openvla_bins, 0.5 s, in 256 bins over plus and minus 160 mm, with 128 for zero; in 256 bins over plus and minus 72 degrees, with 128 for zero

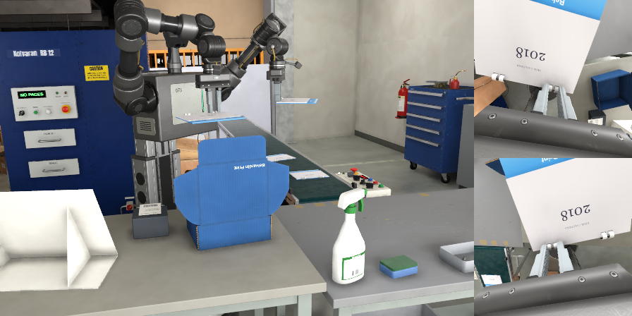R -79 -169 1439, 3 97 23, -90 13 -42, 18. L 171 -249 1740, 3 97 23, -23 23 -94, 18. Base. Camera 626, -3 -97 -23

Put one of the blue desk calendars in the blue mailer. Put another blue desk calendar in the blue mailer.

128 128 128 128 128 128 1 128 128 128 128 129 128 0 152 125 101
